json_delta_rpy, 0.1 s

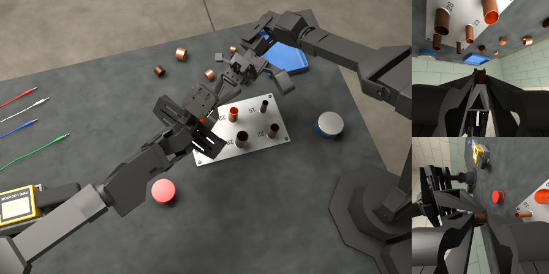R 363 -177 165, -51 80 -33, 28 -20 -94, 13. L 360 -169 168, 52 -67 -53, 83 54 13, 16. Camera 51 -53 859, 34 -11 -93, -32 -95 0

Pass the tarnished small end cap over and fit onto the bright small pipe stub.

{"right": {"rotation": {"roll": 0.0, "pitch": 0.1, "yaw": -0.1}, "grip": 0.43}, "left": {"position": {"x": -0.6, "y": -0.2, "z": 1.1}, "grip": 0.09}}
